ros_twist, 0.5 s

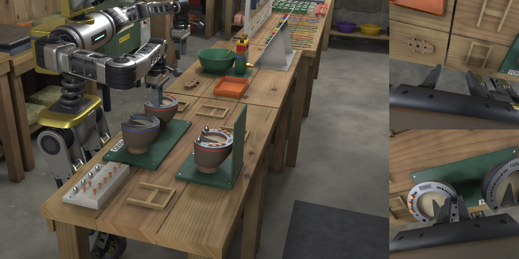R 341 -22 1004, 0 0 -100, -4 -100 0, 17. L 300 390 1063, 0 0 -100, -7 -100 0, 60. Base. Camera 864 -1457 1653, -23 87 -44, 96 27 2

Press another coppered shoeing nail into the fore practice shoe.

right_twist: {linear: {x: -0.002, y: -0.006, z: 0.025}, angular: {x: 0.00, y: 0.00, z: 0.00}}
right_gripper: {position: 0.017}
left_twist: {linear: {x: 0.000, y: 0.000, z: 0.000}, angular: {x: 0.00, y: 0.00, z: 0.00}}
left_gripper: {position: 0.060}
cmd_vel: {linear: {x: 0.000, y: 0.000}, angular: {z: 0.000}}
